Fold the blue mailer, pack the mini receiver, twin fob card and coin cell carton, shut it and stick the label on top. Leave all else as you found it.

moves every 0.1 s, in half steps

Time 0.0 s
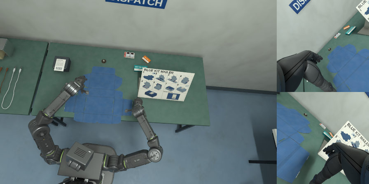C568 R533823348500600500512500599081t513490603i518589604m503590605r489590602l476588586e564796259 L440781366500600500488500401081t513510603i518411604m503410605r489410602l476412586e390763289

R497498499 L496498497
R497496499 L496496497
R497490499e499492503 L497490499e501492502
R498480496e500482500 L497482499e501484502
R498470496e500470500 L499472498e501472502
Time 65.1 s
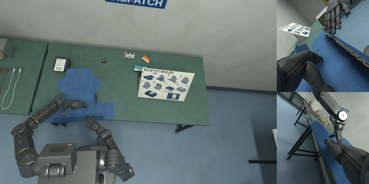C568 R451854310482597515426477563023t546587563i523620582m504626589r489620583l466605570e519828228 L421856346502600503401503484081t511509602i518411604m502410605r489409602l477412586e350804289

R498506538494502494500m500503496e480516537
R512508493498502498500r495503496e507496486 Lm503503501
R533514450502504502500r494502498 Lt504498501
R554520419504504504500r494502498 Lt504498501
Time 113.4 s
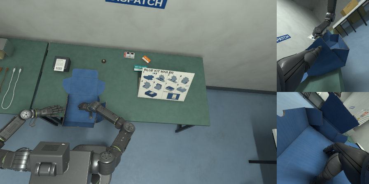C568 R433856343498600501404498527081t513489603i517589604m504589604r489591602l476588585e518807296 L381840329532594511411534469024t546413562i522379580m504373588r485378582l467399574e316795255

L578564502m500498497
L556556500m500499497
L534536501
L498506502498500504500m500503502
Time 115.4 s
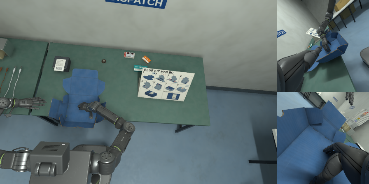C568 R433856343498600501404498527081t513489603i517589604m504590604r489591602l476588585e518807296 L352817335514599504405514472023t546413562i522383585m504371586r485378582l467399574e308772258

Lt509506503i500501501m500502502
Lt520527517i498511510m500511509r501505505l500498498
Lt513553533i497518515m500520515r502512510l503502503
Lt484573539i496524516m500530516r503523517l505506506
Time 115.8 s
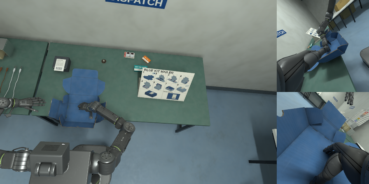C568 R433856343498600501404498527081t513489603i517589604m504590604r489591602l476588585e518807296 L352817335514599504405514472036t564435577i520391593m504381594r486383587l468398574e308772258

Lt451574527m500528511r503523515l508513511
Li498512506r502519510
Lt473526500m500509502r501511504
Lt489511497i500503501l502503503
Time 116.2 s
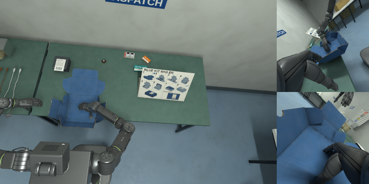C568 R433856343498600501404498527081t513489603i517589604m504590604r489591602l476588585e518807296 L352817335514599503405514472081t518506605i518410604m504409605r489408602l475411584e308772258

L506500504t494498500i500504501m499504500r501505501l501503502
L531498525496504498500t496490500i500508501m499509499r501509500l502507504
L561492550490506496500t498485501i500513501m500512500r500513500l501509505e534574573
L588488572484510494500t499488500i500514501m500512500r500512500l501511504e549572609
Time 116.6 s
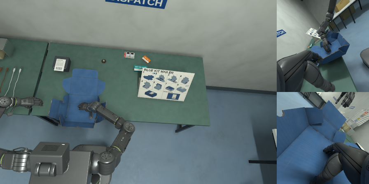C568 R433856343498600501404498527081t512489603i517589604m503590604r489591602l476588585e518807296 L354817336514599502405514472073t513502605i517416605m503416605r490416602l477417588e310778262

L602484581482512495500t500489500i500512500m500512500r500512500l500511503e556544627
L606482583482512496500t500489500i500511500m500512500r500512500l500509501e560518632
L606482583482512496500t500495500i500509500m500512500r500511500l500506500e564498628
L606484583484512494500t500496500i500505500m500505500r500505500l500504500e570484626
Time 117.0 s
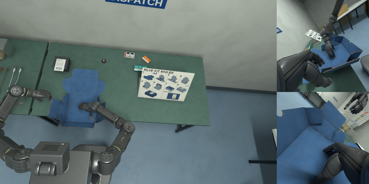C568 R433856343498600501404498527081t513489603i517589604m504590604r489591602l476588585e518807296 L372815350518598489404515477042t513487605i517434605m503433605r490433602l477431592e320784283

L604492583484512494500t500501500i500501500m500500499r500503500l500504500e577476620
L594520575484510494500t500495499i500503499m500500499e579476606
L578554564484510494500t500499500i500501500m500502500l500501500e579480590
L549588543488508496500t500498500i500502500m500501501r500501500l500501500e564490564
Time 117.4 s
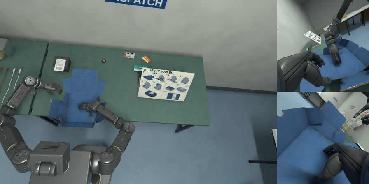C568 R433856343498600501404498527081t513489603i517589604m504590604r489591602l476588585e518807296 L386815361519596479403516482037t513485604i517437605m503434605r490435602l477434592e332781301

L525610525t500491499i500505500m500503500e547502539
L512608506498500498500t500498500i500501500m500500501e528514517
L510598494t500501500i500499500m500501500
L512584486
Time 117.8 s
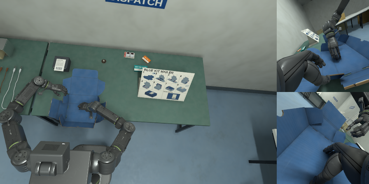C568 R433856343498600501404498527081t513489603i517589604m504590604r489591602l476588585e518807296 L391833365520594474403517484032t513482604i517439605m503436606r490436602l477435592e339782306

L513576482
L512554486
hold
hold
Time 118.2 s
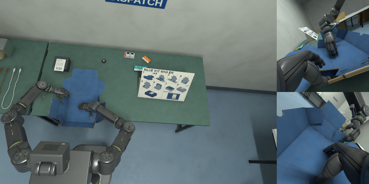C568 R433856343498600501404498527081t513489603i517589604m504590604r489591602l476588585e518807296 L393842363521594474403517484035t513484604i517437605m503436605r490436602l477435592e340786305

Lt500498500i500502500m500502500r500502500l500502500
Lt500495500i500505500m500505500r500505500l500505500
Lm500505500l500505500
Lt500496500i500505500m500505500r500505500l500505500
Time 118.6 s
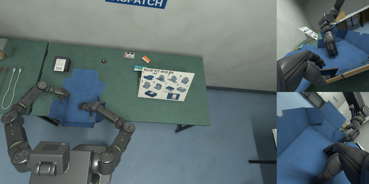C568 R433856343498600501404498527081t513489603i517589604m504590604r489591602l476588585e518807296 L393843362521594475403517484027t513481604i517441605m503440605r490440602l477439592e340787305

Lt500496500i500505500m500505500r500505500l500505500
Lt500496500i500505500m500505500r500505500l500505500
Lt500496500i500505500m500505500r500505500l500505500
Lt500496500i500505500m500505500r500505500l500505500
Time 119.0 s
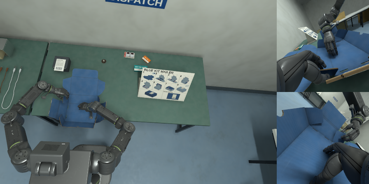C568 R433856343498600501404498527081t513489603i517589604m504590604r489591602l476588585e518807296 L393843362521594475403517484019t513477605i517446605m503446605r490445602l477444592e340787305

Lt500496500i500505500m500505500r500505500l500505500
Lt500495500i500505500m500505500r500505500l500505500
Lt500495500i500505500m500505500r500505500l500505500
Lt499500500i500506500m500505500r500501500l500505500
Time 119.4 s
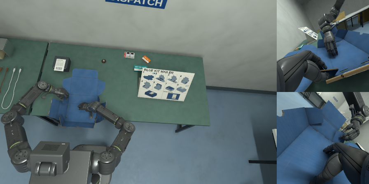C568 R433856343498600501404498527081t513489603i517589604m504590604r489591602l476588585e518807296 L393843362521594475403517484008t513473605i517453606m503452606r489450603l476451592e340787305

Li500506500m500506500l501505500
Lt500495498i500502499m500501499r500502499l501505500
Lt501487496i500504497m500501498
Lt502480493i500505496m500502497r500503499
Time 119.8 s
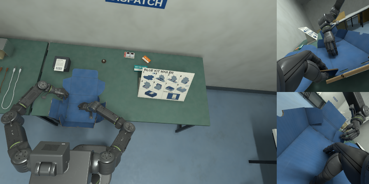C568 R433856343498600501404498527081t513489603i517589604m504590604r489591602l476588585e518807296 L393843362521594475403517484003t512472604i517458604m503455605r489450603l477456592e340787305

Li500505497m500505497r501504498
Lr501506498
Lt503486495i499505498m501507497
Lr500505498
Lr500506498
Lm500506497
hold
L502498490504502504500t503483494i500506498
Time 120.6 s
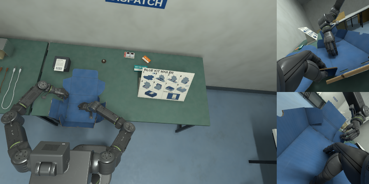C568 R433856343498600501404498527081t513489603i517589604m504590604r489591602l476588585e517807296 L393843362521594475403517484000t512469604i517459603m503454605r489450603l477457592e340787305

L511494472514508508500t503483493i500507497
L517492456522512509500t503482493m501507497r501506497l500501500
L519494451524512509500i499508496
L515500456524512507500
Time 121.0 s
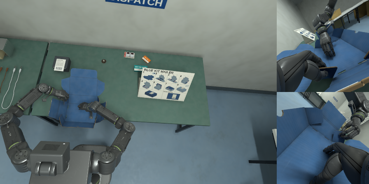C568 R433856343498600501404498527081t513489603i517589604m504590604r489591602l476588585e518807296 L395842359516597482402514489000t512468604i518458604m503455605r489451602l477460591e334785301

L511504460522510507500i498510496m501507497r501503499e465486473
L509508460522510507500
L509512462524508509500i499512494m500508496
L509514462524506509500
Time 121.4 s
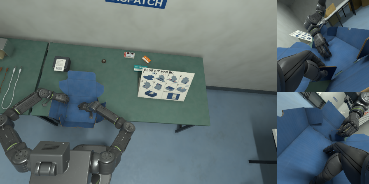C568 R433856343498600501404498527081t513489603i517589604m504590604r489591602l476588585e518807296 L396842353510599498401510496000t512467603i518457605m504455605r490453601l476464590e329783297

L511518462524504509500i499514493l502493503
L511522462524504509500
L511522464526502509500
L511526466524502509500
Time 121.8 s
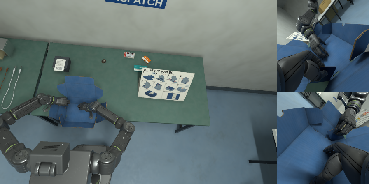C568 R433856343498600501404498527081t513489603i517589604m504589604r489591602l476588585e518807296 L397844348505599514400506498000t511467603i515456605m502455605r490453601l476467588e324782292

L511530468524502509500
L513532472518498508500l501488505
L517536480504488504500i502516492
L520538485490480498500m502508496l499486506
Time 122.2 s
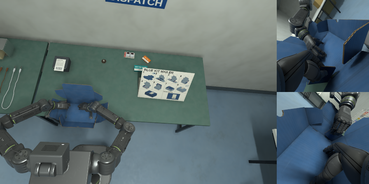C568 R433856343498600501404498527081t512489603i517589604m503590604r489591602l476588585e517807296 L398846345501596527400503495000t512466603i515455605m502455605r490454601l478470587e322782288

L520540491482474496500t503483493i502511496m502505498r500499500l499489505
L520542495478472497500
L520546495476470497500
L516554498474472497500
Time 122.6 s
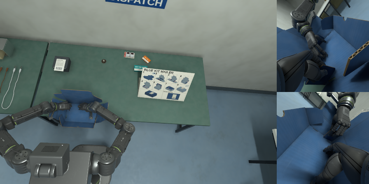C568 R433856342498600502404498527081t511490603i517589604m502590604r489591602l476588585e517807296 L401848344501597523402506479000t512465603i518453606m504455605r490453601l483473584e323784288

L508564500472478497500
L502572502472484497500
R498506508498500500500 L498506510498500500500
L496506508500504500500
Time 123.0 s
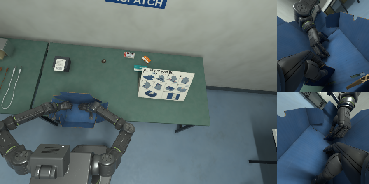C568 R434856342499600502404498527081t510492603i517589604m501592604r489591602l476588585e517807297 L403848344500598520405506469000t513465604i518454606m504455605r490453601l486475581e324785289

hold
R500506504t501500500
hold
hold
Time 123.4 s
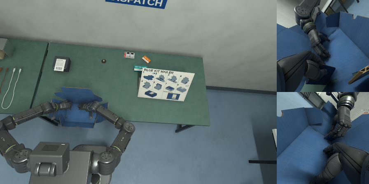C568 R433856343498600502404497527081t513489603i517589604m504589605r489591602l476588585e518807296 L402847345501597523405508471000t513463603i518452607m504453606r490453601l482470586e323785288

R502504490498496496500
R501504480496492494500
R501514480496492494500
R502526486 L502516496
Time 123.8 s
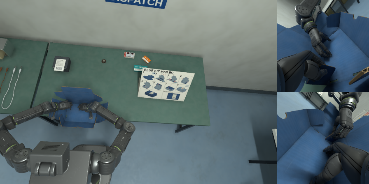C568 R433856341499600501403499524081t513490603i517589604m502591605r489591602l476588585e518807296 L402847345501598522405508471000t513463603i518452607m504453606r490453601l482470586e323784288

R504530492 L504522490492504502500
L505528482490506502500
L506538484486506502500
L506546488482504502500
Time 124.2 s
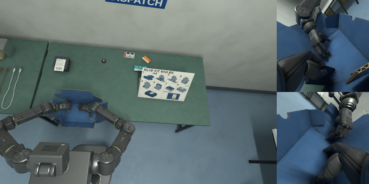C568 R433857341499600501403498524081t512490603i517589604m500591604r489591602l476588585e518807296 L402847344501598522404508472000t512463603i518452607m504453606r490453601l483471585e323784288

L506556494480504503500
L504562498476502503500
L502570498474498501500
R500504508498500500500 L500506508498500500500
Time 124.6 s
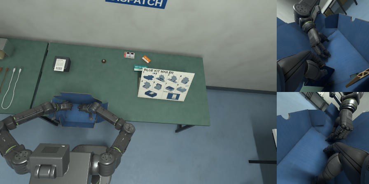C568 R433856340499600502403499524081t510491603i517589604m500593604r489591602l476588585e517807296 L403848344500598519404506471000t512464603i518453606m504455605r490453601l484475582e324785289

hold
hold
hold
R502506500 L504512500
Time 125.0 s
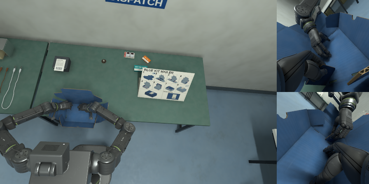C568 R433856341498600501403498524081t513489603i517589604m503591605r489591602l476588585e518808296 L402847345501598522405507471000t513462603i518452607m504453606r490453601l482471586e323785288

hold
hold
Rr500499501l500499500 L504516498
R502504500t500506501l500499501 L504520498
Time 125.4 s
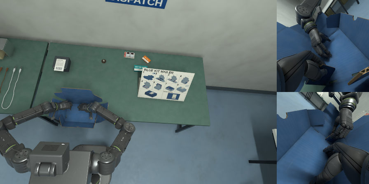C568 R433856341498600501403498524081t513489603i517589604m503591605r489590602l477587586e518807296 L402847345502598521405508471000t513462603i518452607m504453606r490453601l482470586e323785288

R502472496500504500500t500513502i500494501m500493501r500494500l500495503 L504524496
R504430490500510500500t500517501i500489501m500488500r500488500l500494504 L504526496
R504390488500514502500t500508501i500489501m500488500r500489500l500493504 L504528496
R506372486500516504500t500505500i500489500m500489500r500488500l500492503
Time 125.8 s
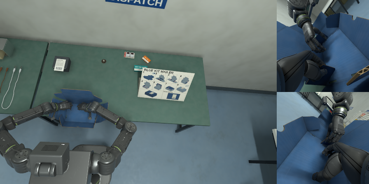C568 R433845340498600502404497529062t513504605i517577606m503579605r489579602l476581589e520805297 L403847345501597522405508471000t513463603i518452607m504453606r490453601l482471586e323785288

R514370486500518504500t500505500i500499500m500499500r500494500 L504526498
R526372485500518504500t500514499i500497500m500499500l500496502
R552388487500518504500t500502500i500498500m500497500r500498500l500499500
R580406488500518504500t500504500m500496500
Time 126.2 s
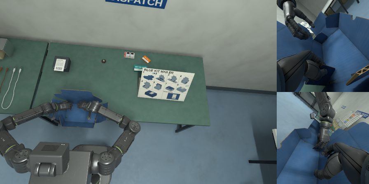C568 R438825337496600503408495539050t513511604i517573606m503575605r489573602l477574592e526799298 L403847345501597523405508471000t513463603i518452607m504453606r490453601l483471586e323785288

R608436491498518504500t500494500m500496500
R626460495498516504500
R634480498498516504500
R634488500500516502500
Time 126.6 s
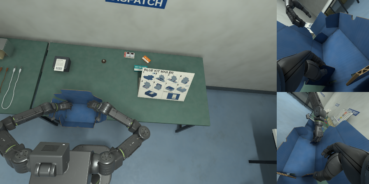C568 R454818336493600504412493547053t513507604i517572606m503572605r489572602l477574592e541793289 L403847345501597523405508471000t513462603i518452607m504453606r490453601l483471585e323785288

R607500525500514502500
R566510558
R532520589
R517522600t500498500i500501500m500501500r500502500l500502500
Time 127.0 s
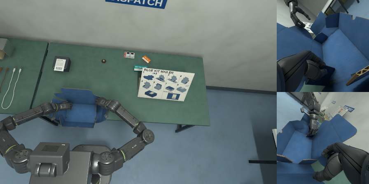C568 R468819345492600504415491552053t513507604i517572606m503572605r489572602l477574592e547790283 L403847345501597523405508471000t513463603i518452607m504453606r490453601l482471586e323785288

R536520561496508498500t500493500i500507500m500507500r500507500l500506498
R566514506494516498500t500487500i500513500m500513500r500511500l499511495e533476467
R595508459492522498500t500484498i500516498m500517499r500513500l498515492
R608506437492526498500t500483495i500516494m500518496r500516497l498519488
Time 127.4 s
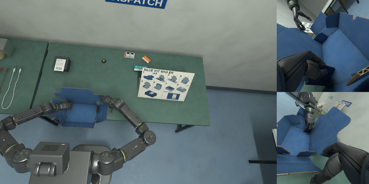C568 R476821347493600502418493557078t513495604i517586605m503584605r489583603l478583589e549787281 L403847345501597523405508471000t513462603i518452607m504453606r490453601l482471585e323785288

R612508433490526498500t500483493i500513493m500516493r500520492l498519486
R612512439488528498500t499483491i500517489m500515491r500518490
R615516447488528498500t498489493m500511492
R613522453488528498500t498494495m500507495r500506495l499503497
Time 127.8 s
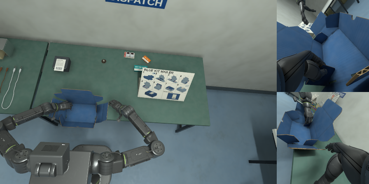C568 R497823336494600497429498571081t512474595i517604595m503605595r489605593l476601575e560777265 L403847345501597523405508471000t513463603i518452607m504453606r490453601l483471585e323785288

R583532460490530504500t501497497
R543542465492534512500
R507550468492538518500
R489552468495540522500
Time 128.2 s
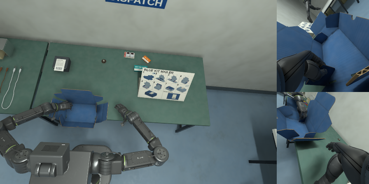C568 R504829329487599495445497583081t513472593i517606593m503606594r489607591l475602573e564768255 L403847345501597523405508471000t513463603i518452607m504453606r490453601l483471585e323785288

R481554469495540524500
R479554471497540524500
R477552471497540524500
R477550473497538526500
